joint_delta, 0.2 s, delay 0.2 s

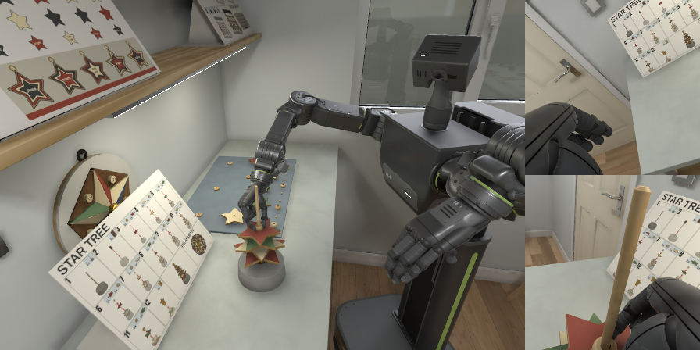R joints 106 19 -107 86 -87 34 -119, 573 90 176, -17 47 -87, 94 35 0, 8, tips 13 25 104, 13 53 105, 6 37 53, -9 36 47, -18 35 43. L joints 43 119 -16 112 115 -72 12, 363 438 345, 0 0 -100, -100 0 0, 81, tips 13 10 103, 18 -89 104, 3 -90 105, -11 -90 102, -24 -88 86. Torso joints 694. Base. Camera 635 746 704, -11 -86 -49, -99 15 -5

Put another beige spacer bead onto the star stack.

R504502503501505505498503t500498500i500502500m500500500r500500500l501499501 B500500500
